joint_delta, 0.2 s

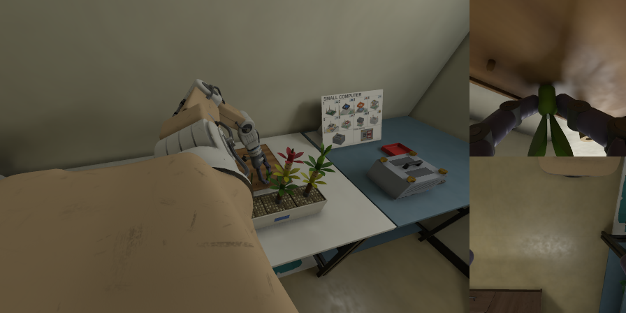R joints 126 22 -103 104 -84 32 80, 367 -181 307, 0 0 -100, 0 100 0, 126, tips 0 -74 146, 0 74 147. L joints 24 87 -63 78 -29 28 -46, 307 563 24, 36 -34 -87, 69 73 0, 9, tips 0 13 145, 0 -12 146. Torso joints 517. Base. Head 77 40. Camera 39 85 615, 17 74 -65, 97 -23 0

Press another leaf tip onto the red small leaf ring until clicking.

R500500500501500500501500t500500500i500500500 L500510501513501499506491t500478488i500531482 B500500500 E500500
